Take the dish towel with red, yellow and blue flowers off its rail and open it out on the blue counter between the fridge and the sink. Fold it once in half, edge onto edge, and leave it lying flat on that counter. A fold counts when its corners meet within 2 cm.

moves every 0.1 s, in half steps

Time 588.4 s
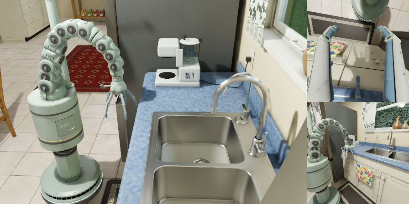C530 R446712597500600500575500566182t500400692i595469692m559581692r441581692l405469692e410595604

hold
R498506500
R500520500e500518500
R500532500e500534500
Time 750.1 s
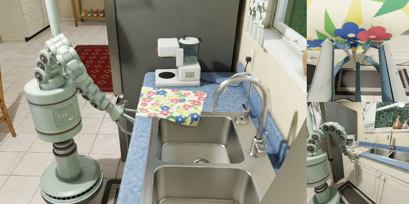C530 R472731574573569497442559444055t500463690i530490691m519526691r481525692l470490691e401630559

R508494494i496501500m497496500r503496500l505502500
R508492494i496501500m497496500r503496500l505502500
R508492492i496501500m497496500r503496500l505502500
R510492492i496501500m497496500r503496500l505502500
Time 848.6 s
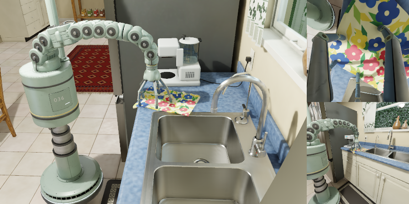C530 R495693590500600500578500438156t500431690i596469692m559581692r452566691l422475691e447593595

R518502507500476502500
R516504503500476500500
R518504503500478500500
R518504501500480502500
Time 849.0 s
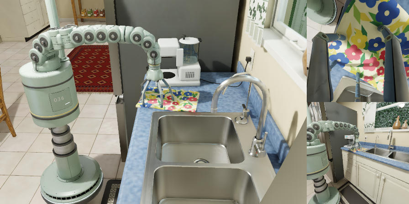C530 R498693591500600500587500451156t500431690i596469691m559581692r452566691l422475691e449598595

R516502501500480500500
R514504499500482500500e504542492
R512504499500486502500e510540498
R510504498500490500500e510524502
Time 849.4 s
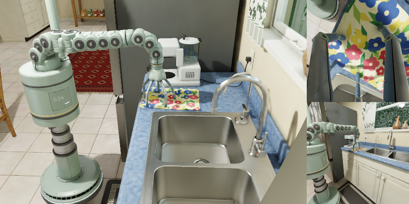C530 R501693591500600500592500462155t500431690i596469692m559581692r452566691l422475691e450605594

R506504500e504510504
Re504506502
hold
hold
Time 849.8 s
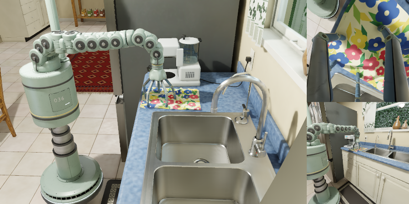C530 R502693591500600500593500463155t500431690i596469691m559581692r452566691l422475691e451606594

hold
hold
R498492500
R496482500500500502500
R496484500
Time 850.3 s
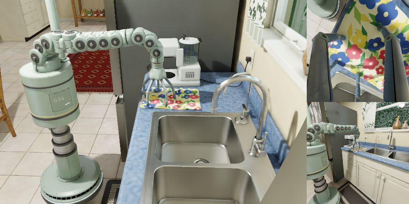C530 R501691591499600500593500463155t500431690i596469692m559581692r452566691l422475691e451605594

hold
hold
R500488500t500483501i489503500m494491500r495507500l493498500
R498476502500500498500t500474501i495502500m497496500r492511500l487496500
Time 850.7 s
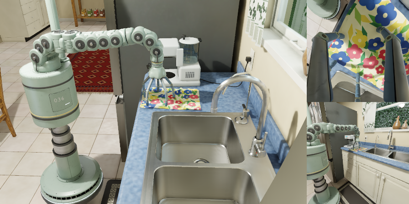C530 R501689591500600500593500463162t500419692i589471692m555575692r449571691l417473691e451604595

R496458502500500494500t500478501i503499499m502503499r491513500l485495500
R494444502500500490500t500490500
R492436502499500488500t500494500
R492434502499500486500
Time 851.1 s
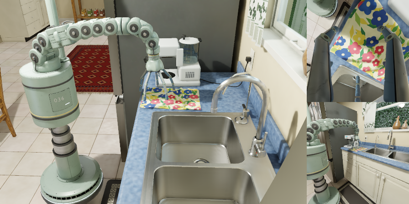C530 R500678591507600499593493463182t500400692i595469691m559581691r441581691l405469691e445589595

R492426504499500482500
R492418504499500480500
R490412502499500478500
R492414502499500478500
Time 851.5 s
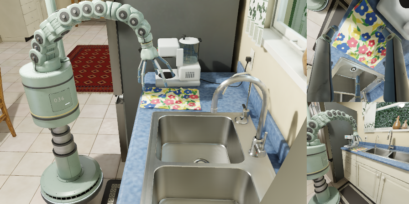C530 R499661591523597498591478463182t500399692i595469691m559581691r441581691l405469691e435568600

R492414504499500478500
R494418506499498480500
R494448502499500488500
R500478500
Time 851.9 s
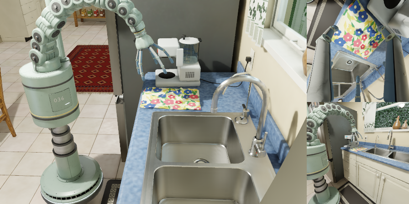C530 R498646592535594497587467464182t500399692i595469691m559581691r441581691l405469691e424555605

hold
R500502500
hold
hold
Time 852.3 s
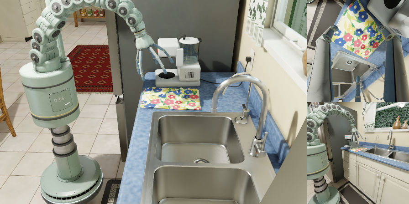C530 R499647592534594497587467464182t500399692i595469691m559581691r441581691l405469691e424555606

hold
hold
hold
hold
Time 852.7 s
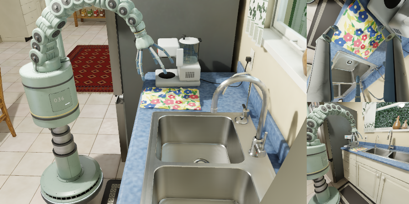C530 R499647592534594497587468464182t500399692i595469691m559581691r441581691l405469691e424555606

hold
hold
hold
hold
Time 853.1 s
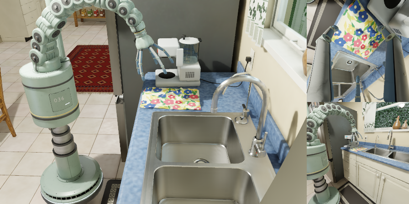C530 R498647592534594497587468464182t500399692i595469691m559581691r441581691l405469691e424555606

done
